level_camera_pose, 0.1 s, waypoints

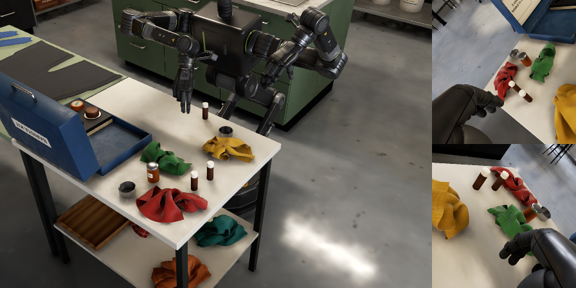R -81 917 1434, 0 100 0, -12 0 -99, 71, tips 15 3 125, 24 90 125, 6 90 125, -10 40 66, -21 39 59. L 227 710 1274, 0 100 0, 88 0 48, 96, tips 15 12 123, 21 -106 124, 4 -106 125, -13 -107 122, -28 -104 102. Base. Camera 1044, 2 61 79, 100 -3 0
R480729608500600500488500401071t500500500i500500500m500500500r500500500l500500500 L557678569500600500588500548096t500500500i500500500m500500500r500500500l500500500 B500500500

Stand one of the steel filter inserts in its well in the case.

R499729605500600500498500400071t500499500l500500499 L557678568500600500587500549096 B499500500
